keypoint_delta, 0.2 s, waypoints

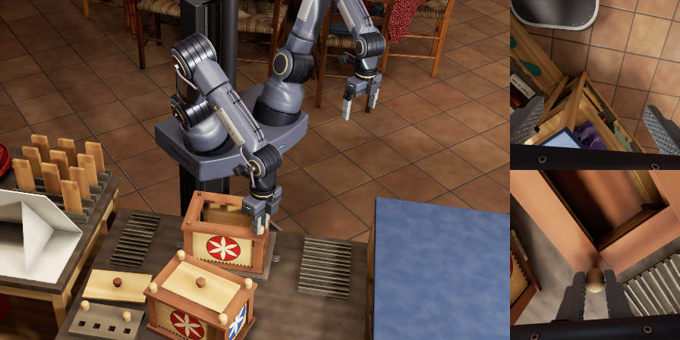R 64 1172 1245, 0 100 0, 63 0 77, 20. L 373 1069 1684, 0 100 0, 77 0 64, 110. Base. Camera 1350, 3 62 79, 100 -4 0

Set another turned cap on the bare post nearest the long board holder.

R500505500512499516487499485 L500500500500500500500500500 B500500500
